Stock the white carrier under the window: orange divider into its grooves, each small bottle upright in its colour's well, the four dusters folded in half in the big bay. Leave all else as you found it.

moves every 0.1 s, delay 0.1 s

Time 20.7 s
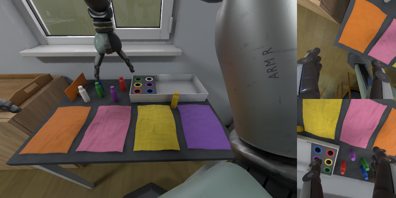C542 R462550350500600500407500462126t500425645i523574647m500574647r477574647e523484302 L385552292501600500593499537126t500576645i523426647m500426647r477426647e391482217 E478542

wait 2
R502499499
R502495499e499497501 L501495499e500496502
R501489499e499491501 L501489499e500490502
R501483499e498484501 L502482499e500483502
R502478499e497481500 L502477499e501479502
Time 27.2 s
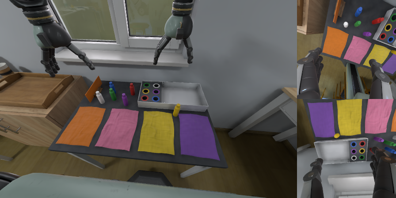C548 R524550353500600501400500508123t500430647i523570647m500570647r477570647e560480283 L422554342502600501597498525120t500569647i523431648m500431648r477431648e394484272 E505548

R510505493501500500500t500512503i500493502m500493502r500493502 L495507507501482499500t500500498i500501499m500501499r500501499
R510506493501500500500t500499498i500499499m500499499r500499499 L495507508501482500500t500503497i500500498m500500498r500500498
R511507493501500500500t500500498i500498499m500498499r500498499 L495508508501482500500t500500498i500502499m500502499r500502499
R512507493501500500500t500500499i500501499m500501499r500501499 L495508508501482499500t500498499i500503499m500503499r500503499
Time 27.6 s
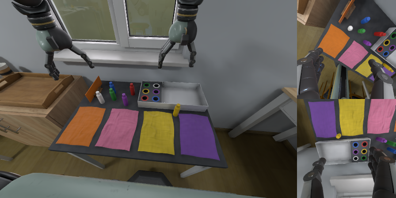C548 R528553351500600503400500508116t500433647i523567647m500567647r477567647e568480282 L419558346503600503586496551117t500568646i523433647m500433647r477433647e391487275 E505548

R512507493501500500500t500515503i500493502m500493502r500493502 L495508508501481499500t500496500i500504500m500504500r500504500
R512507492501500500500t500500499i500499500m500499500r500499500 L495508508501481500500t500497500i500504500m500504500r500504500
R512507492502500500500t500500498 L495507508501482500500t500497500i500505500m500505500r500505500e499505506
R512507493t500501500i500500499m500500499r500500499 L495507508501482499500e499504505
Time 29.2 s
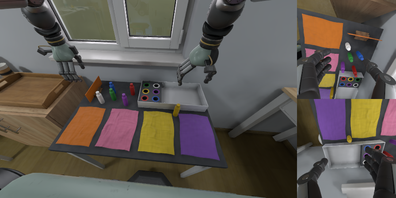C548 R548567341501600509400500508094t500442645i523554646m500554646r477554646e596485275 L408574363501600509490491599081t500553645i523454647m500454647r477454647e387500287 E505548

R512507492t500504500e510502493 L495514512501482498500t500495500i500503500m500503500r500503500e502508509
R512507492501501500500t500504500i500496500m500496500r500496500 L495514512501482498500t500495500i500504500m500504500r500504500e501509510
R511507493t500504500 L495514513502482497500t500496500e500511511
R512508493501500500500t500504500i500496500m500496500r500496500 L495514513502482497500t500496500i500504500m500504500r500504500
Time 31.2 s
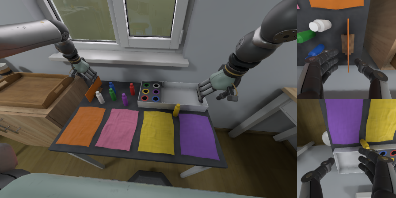C548 R568582330501599517400500509061t500460645i523539646m500539646r477539646e617496264 L397606391501599517401499514038t500528644i523472647m500472647r477472647e390523306 E505548

R502501497t500499500 L499503503500495499500t500502501
R502500498501500500500 L500501501500497499500
L500500500
L500499499t500501500
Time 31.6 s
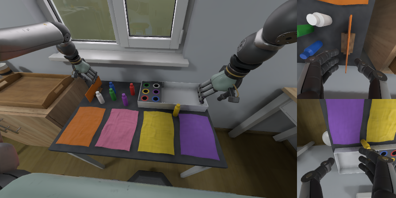C548 R568582329501598518400500509062t500459645i523539646m500539646r477539646e618497263 L396607392502598517400500508040t500530645i523472646m500472646r477472646e391524307 E505548

hold
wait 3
R501499498 L501498497
hold
R500499498
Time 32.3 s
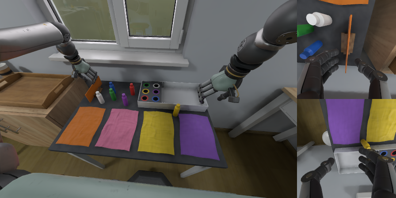C548 R568582329501598518400500509062t500459645i523539646m500539646r477539646e619497263 L396607392502598517400500509040t500530645i523472646m500472646r477472646e391524306 E505548

hold
L500499499
hold
L500500499t500499500
L500502499t500498500i500501500m500501500r500501500
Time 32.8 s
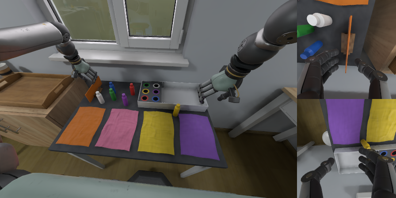C548 R568582329501598518400500509062t500459645i523539646m500539646r477539646e618497263 L396607392502598517400500509040t500530645i523472646m500472646r477472646e391524307 E505548

L500505499t500497499
L500508500t500492499i500503500m500503500r500503500
L500511500t500497500i500502500m500502500r500502500
L501513500t500497500
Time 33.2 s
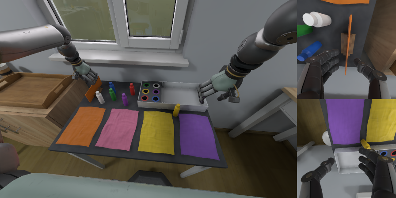C548 R568582329501598518400500509062t500459645i523539646m500539646r477539646e618497263 L396610393502598517400500509033t500525644i523474646m500474646r477474646e391526307 E505548

L500513500t500490497i500506499m500506499r500506499
L500512501t500498500i500502500m500502500r500502500
L500513501t500499501i500504501m500504501r500504501
L500513500t500499500i500501500m500501500r500501500e502512505
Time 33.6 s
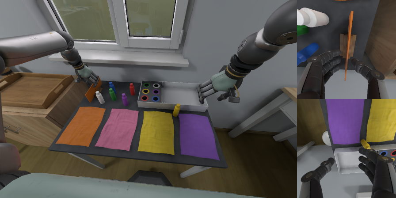C548 R568582329501598518400500509062t500459645i523539646m500539646r477539646e618497263 L396617393502598517400500509027t500522644i523477646m500477646r477477646e391529308 E505548

L500511500500499501500t500489497i500505499m500505499r500505499e501512503
L500509500t500499500i500502500m500502500r500502500
L500506500t500500501
L500503499t500497500i500503500m500503500r500503500
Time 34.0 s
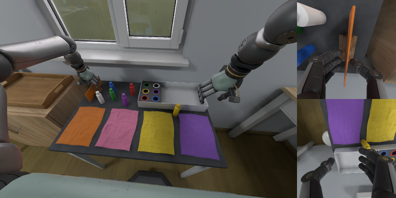C548 R568581329501598518400500509062t500459645i523539646m500539646r477539646e618496263 L396621394501599517400499508020t500518644i523480646m500480646r477480646e391532309 E505548

Lt500503501i500501500m500501500r500501500
hold
Lt500501501i500501500m500501500r500501500
Lt500497501i500504501m500504501r500504501
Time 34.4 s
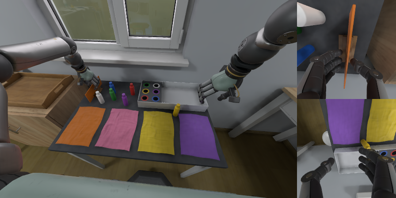C548 R568582329501598518400500509062t500459645i523539646m500539646r477539646e618496263 L396621394501598517400499508020t500520644i523481646m500481646r477481646e391533309 E505548

hold
Lt500496500i500504500m500504500r500504500
Lt500495500i500506500m500506500r500506500
Lt500495500i500506500m500506500r500506500
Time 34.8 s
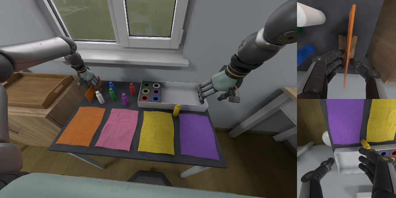C548 R568582329501598518400500509062t500459645i523539646m500539646r477539646e618496263 L396621394501599517400499508012t500515645i523486647m500486647r477486647e391533309 E505548

Lt500495500i500505500m500505500r500505500
Lt500495500i500506500m500506500r500506500
Lt500495500i500506500m500506500r500506500
Lt500497500
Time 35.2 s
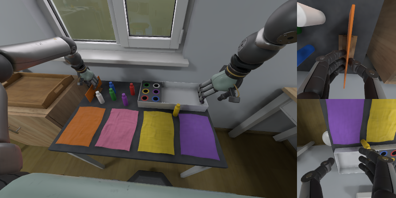C548 R568582329501598518400500509062t500459645i523539646m500539646r477539646e618496263 L396621394501598517400499508001t500511645i523492647m500492647r477492647e391533309 E505548

Lt500491495i500504497m500504497r500504497
L500500499t500481490i500508495m500508495r500508495
Lt500474484i500512493m500512493r500512493
Lt500476486
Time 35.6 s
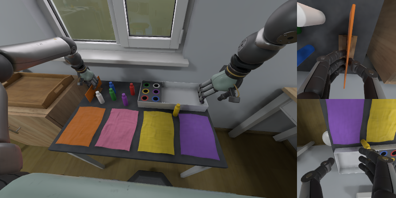C548 R568582329501598518400500509062t500459645i523539646m500539646r477539646e618496263 L396621394501599517400499508000t500509644i523493646m500493646r477493646e391533309 E505548

Li500513494m500513494r500513494
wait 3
L501498499
L501497499
L500495499
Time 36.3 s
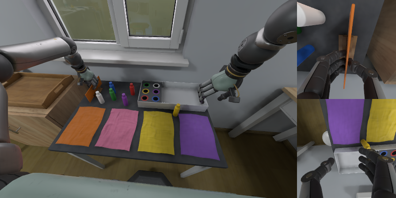C548 R568582329501598518400500509062t500459645i523539646m500539646r477539646e618496263 L396621394501599517400499508000t500509644i523493646m500493646r477493646e391533309 E505548

L500494499
L500493499
L501491499
L501490499
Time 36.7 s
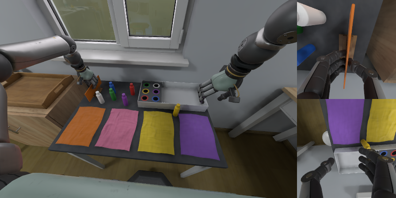C548 R568582329501598518400500509062t500459645i523539646m500539646r477539646e618496263 L396619394501599517400499508000t500509644i523493646m500493646r477493646e391531309 E505548

L500489498
L500489498
L501490499
L501490499
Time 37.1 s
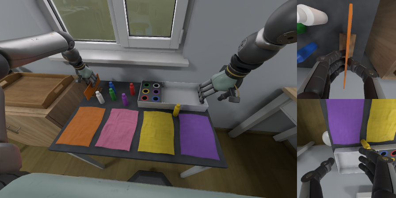C548 R568582329501598518400500509062t500459645i523539646m500539646r477539646e618496263 L396615394501598517400499508000t500509644i523493646m500493646r477493646e391530309 E505548

L500491499
hold
hold
hold
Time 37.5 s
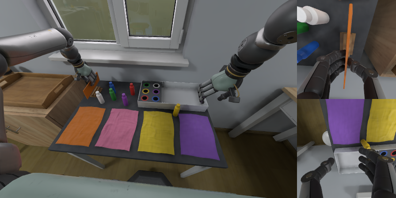C548 R568582329501598518400500509062t500459645i523539646m500539646r477539646e618496263 L396613394501599517400499508000t500509644i523493646m500493646r477493646e391529309 E505548

hold
L501496498
L501493497500500499500
L501488495
L501484493500501498500
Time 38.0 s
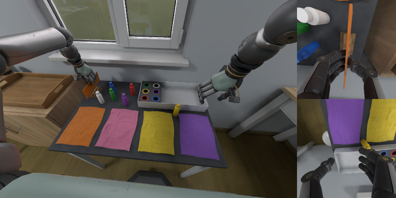C548 R568582329501598518400500509062t500459645i523539646m500539646r477539646e618496263 L396611393502599517400500508000t500509644i523493646m500493646r477493646e391528308 E505548

L502478492500501497500
L502474490500501497500
L503468489500501497500
L504465487499501496500
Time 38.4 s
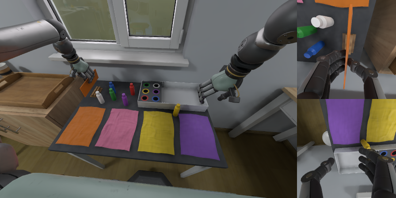C548 R568582329501598518400500509062t500459645i523539646m500539646r477539646e619496263 L397602390506598517401504509000t500509644i523493646m500493646r477493646e388523304 E505548

L511467487499500496500
L520474488499500497500e502486495
L532484491e506487498
L541493493e509488501
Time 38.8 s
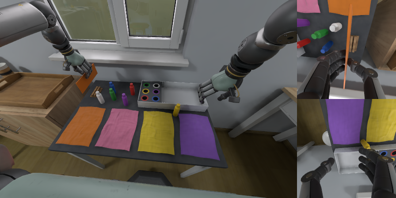C548 R568582329501598518400500509062t500459645i523539646m500539646r477539646e619496263 L403589385511598516401509510000t500509644i523493646m500493646r477493646e387517301 E505548

L546498493e510492504
L547500494e511497507
L547500494e513498509
L546500494e515498510
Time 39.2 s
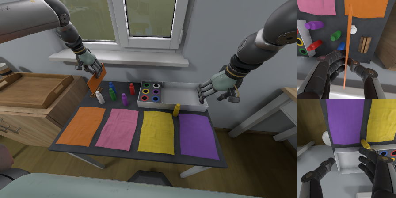C548 R568582329501598518400500509062t500459645i523539646m500539646r477539646e618496263 L423589383510598516401509510000t500509644i523493646m500493646r477493646e392515303 E505548

L546499494e518497511
L546500494
L547499494e523494511
L547500494e526490510
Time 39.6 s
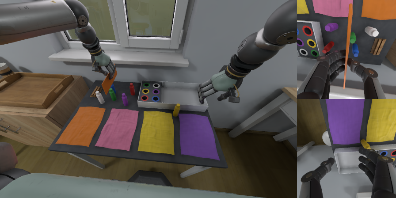C548 R568582329501598518400500509062t500459645i523539646m500539646r477539646e618496263 L443589381510598516401509510000t500509644i523493646m500493646r477493646e400513307 E505548

L547499494e527492510
L546500494e527497512
L547500494e529499512
L545500494e530499511
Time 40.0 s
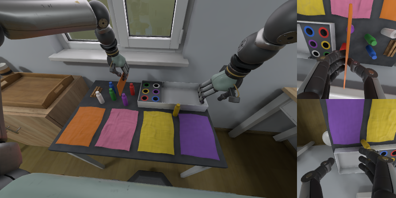C548 R568582329501598518400500509062t500459645i523539646m500539646r477539646e618497263 L463589380510598516401509510000t500509644i523493646m500493646r477493646e411510312 E505548

L546500494500501499500
L546499494
L546501494
L546503495
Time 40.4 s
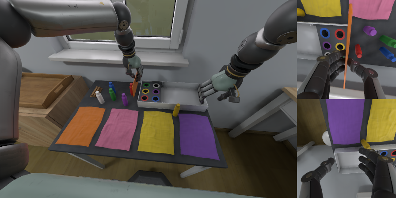C548 R568582329501598518400500509062t500459645i523539646m500539646r477539646e618496263 L483589378511598516401509511000t500509644i523493646m500493646r477493646e425510316 E505548

L545506496
L544508497e540505506
L541509497
L539510497
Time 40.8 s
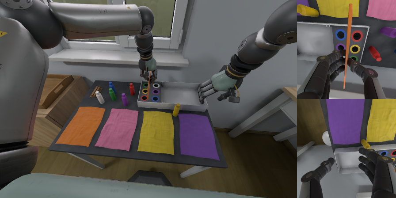C548 R568582329501598518400500509062t500459645i523539646m500539646r477539646e618496263 L503593377511598516401509510000t500508644i523493646m500493646r477493646e441513319 E505548

L534509499
L530508500
L523509502
L518511504
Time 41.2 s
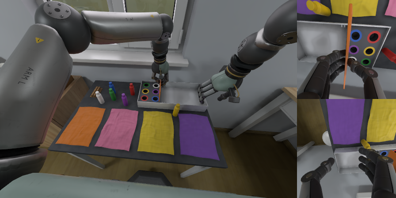C548 R568582329501598518400500509062t500459645i523539646m500539646r477539646e618496263 L518597377511598516401509511000t500508644i523493646m500493646r477493646e454517319 E505548

L512510506
L508509506
L504508507
L502507506
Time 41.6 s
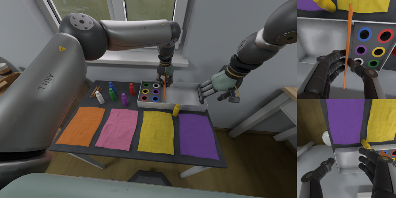C548 R568582329501598518400499509062t500459645i523539646m500539646r477539646e618496263 L523602380511598516401509511000t500508644i523493646m500493646r477493646e461521319 E505548

L500505504
L500503503
L499501501
hold
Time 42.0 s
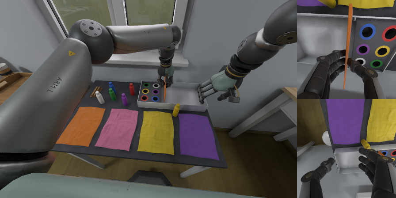C548 R568582329501598518400499509062t500459645i523539646m500539646r477539646e618496263 L524604383511598516401509511000t500508644i523493646m500493646r477493646e463523320 E505548

hold
hold
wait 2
L497499499
hold
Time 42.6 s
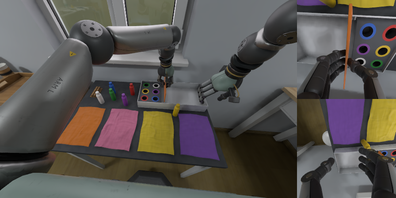C548 R568582329501598518400499509062t500459645i523539646m500539646r477539646e618496263 L524604383511598516401509511000t500508644i523493646m500493646r477493646e463523320 E505548

hold
hold
L499500499
L498501500500499500500
L497502501
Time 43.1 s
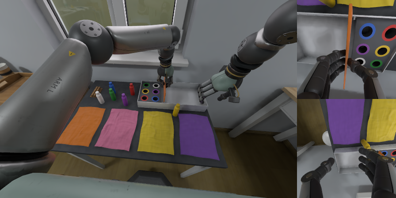C548 R568582329501598518400499509062t500459645i523539646m500539646r477539646e618496263 L523604383511598516401509510000t500508644i523493646m500493646r477493646e463523320 E505548

L496503502
L497503502
L497502501
L497501501500499499500
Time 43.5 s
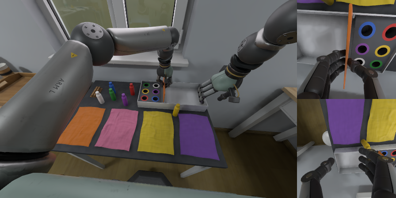C548 R568582329501598518400499509062t500459645i523539646m500539646r477539646e618496263 L522606384511598516401509510000t500508644i523493646m500493646r477493646e463524320 E505548

L497501501
hold
hold
hold
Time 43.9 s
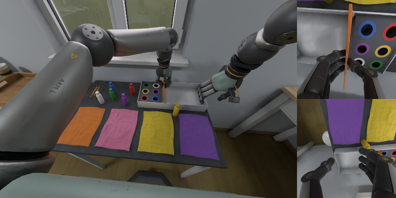C548 R568582329501598518400499509062t500459645i523539646m500539646r477539646e618496263 L522607385511598516401510509000t500508644i523493646m500493646r477493646e462525320 E505548

Lt500478487r500514493
L499500498
L499501499
L499502499
L500503499
L499505498
